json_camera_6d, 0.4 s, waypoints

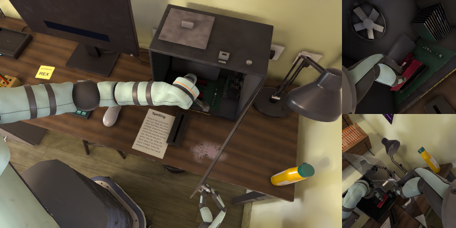R 88 195 587, -33 -87 37, 94 -30 14, 0, tips 13 40 102, 18 43 106, 4 35 102. L 64 -87 813, -4 31 95, -28 91 -31, 3, tips 12 -32 104, 18 -46 105, 3 -48 105. Camera 789, 0 -43 -90
{"right": {"position": [0.088, 0.195, 0.587], "rotation": [0.015, -0.397, -0.917, 0.944, -0.296, 0.144], "gripper": 0.000, "thumb": [0.013, 0.040, 0.102], "index": [0.018, 0.043, 0.106], "middle": [0.004, 0.035, 0.102]}, "left": {"position": [0.064, -0.087, 0.813], "rotation": [0.960, 0.276, -0.048, -0.278, 0.909, -0.312], "gripper": 0.003, "thumb": [0.012, -0.032, 0.104], "index": [0.018, -0.046, 0.105], "middle": [0.003, -0.048, 0.105]}}

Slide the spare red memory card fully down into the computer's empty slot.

{"right": {"position": [0.086, 0.195, 0.587], "rotation": [0.011, -0.396, -0.918, 0.945, -0.296, 0.139], "gripper": 0.000, "thumb": [0.020, 0.069, 0.083], "index": [0.014, 0.016, 0.090], "middle": [0.004, 0.029, 0.098]}, "left": {"position": [0.067, -0.091, 0.819], "rotation": [0.962, 0.267, -0.049, -0.269, 0.913, -0.307], "gripper": 0.000, "thumb": [0.014, -0.043, 0.100], "index": [0.017, -0.039, 0.103], "middle": [0.004, -0.044, 0.104]}}
